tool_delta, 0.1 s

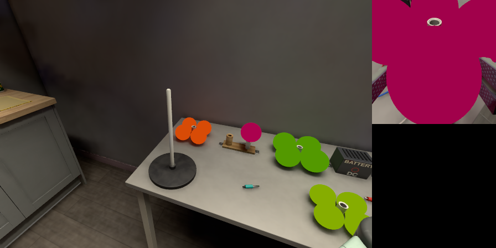R 894 453 160, 77 53 34, 40 0 -91, 113. Base. Head 21 30. Camera 582, 0 50 87, 100 0 0

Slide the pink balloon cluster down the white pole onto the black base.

R500494492501500499498 B500500500 E499500
